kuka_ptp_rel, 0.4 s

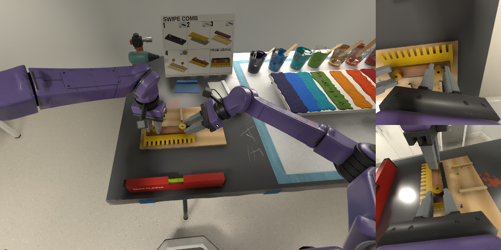R joints 62 46 109 96 99 62 -76, 521 -43 44, 0 82 -57, 100 0 0, 27. L joints 113 22 59 90 89 82 -163, 523 78 49, 0 0 -100, 31 95 0, 23. Torso joints 616. Base. Head -5 52. Camera 125 -7 565, 61 -5 -79, -9 -100 0

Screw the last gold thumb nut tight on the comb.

R: GRIP(17.0)
L: PTP_REL {A1 0.13, A2 0.10, A3 0.02, A4 0.22, A5 -0.01, A6 0.06, A7 -0.27}
L: GRIP(0.4)
